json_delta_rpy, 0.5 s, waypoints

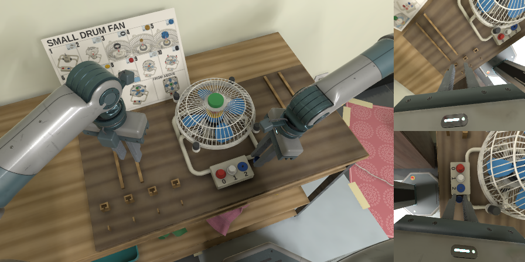R 438 -19 83, 5 31 -95, 99 -17 0, 21. L 502 318 220, 0 0 -100, -50 -86 0, 29. Base. Camera 150 250 849, 49 -15 -86, -33 -94 -2

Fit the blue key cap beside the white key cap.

{"right": {"position": {"x": 10.8, "y": 39.9, "z": -9.7}, "rotation": {"roll": 2.1, "pitch": 0.0, "yaw": -10.3}, "grip": 0.00}, "left": {"position": {"x": -0.1, "y": -0.1, "z": 0.1}, "rotation": {"roll": -0.1, "pitch": 0.0, "yaw": 0.0}}, "base": {"forward": 0.0, "left": -0.1, "turn_left": 0.0}}
